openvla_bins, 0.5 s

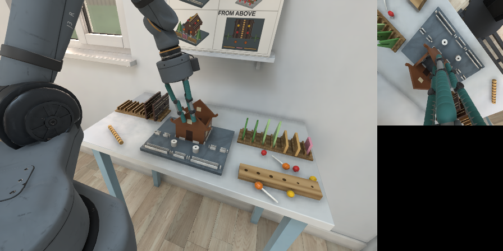R 3 -30 591, 26 85 46, -37 52 -77, 28. Base. Camera 1248, 1 -83 -56

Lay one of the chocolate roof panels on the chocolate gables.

117 90 108 128 114 121 57 128 128 128
